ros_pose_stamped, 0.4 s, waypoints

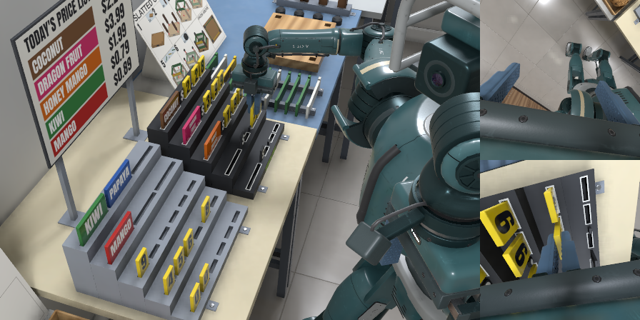R 206 -592 111, 0 0 -100, -86 51 0, 7. L 268 318 543, 0 0 -100, 0 -100 0, 110. Base. Camera 516 598 1025, -17 -73 -67, -98 21 1
right_pose: {position: {x: 0.2064, y: -0.5916, z: 0.1106}, orientation: {x: 0.495, y: -0.869, z: -0.001, w: 0.001}}
right_gripper: {position: 0.0068}
left_pose: {position: {x: 0.2685, y: 0.3182, z: 0.5430}, orientation: {x: 1.000, y: 0.000, z: 0.001, w: 0.000}}
left_gripper: {position: 0.1100}
base: {forward: 0.0000, left: 0.0000, turn_left: 0.000}

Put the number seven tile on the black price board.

right_pose: {position: {x: 0.2068, y: -0.5913, z: 0.0929}, orientation: {x: 0.495, y: -0.869, z: -0.001, w: 0.001}}
right_gripper: {position: 0.0000}
base: {forward: -0.0001, left: 0.0000, turn_left: 0.000}
